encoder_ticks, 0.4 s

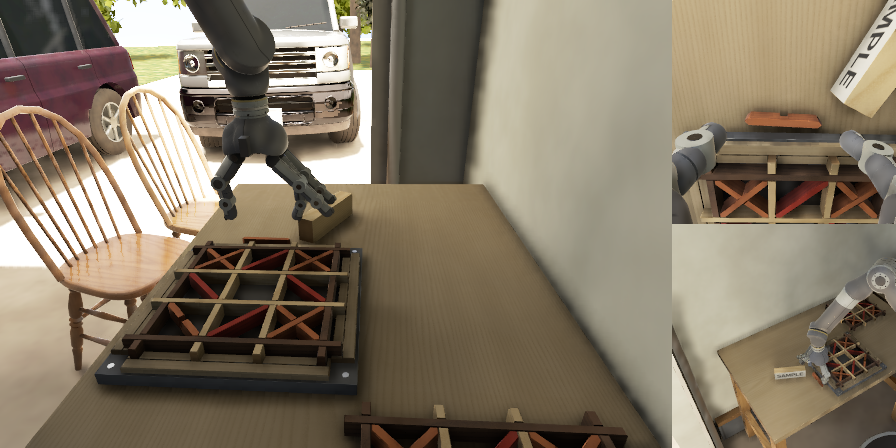R joints 21 41 13 112 -27 33 38, 555 -89 80, 1 -1 -100, 76 -66 1, 105, tips 0 -65 176, 30 123 159, 0 63 178, -30 125 157. Torso joints 880. Base. Camera 264 -755 396, 51 74 -44, 82 -58 -3
2286,2515,2197,3319,1736,2427,2482,105,0,-65,176,30,123,159,0,63,178,-30,125,157,880,0,0,2048

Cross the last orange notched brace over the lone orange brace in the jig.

2277,2532,2188,3313,1736,2408,2497,106,0,-66,176,30,125,157,0,63,178,-30,125,157,880,0,0,2048
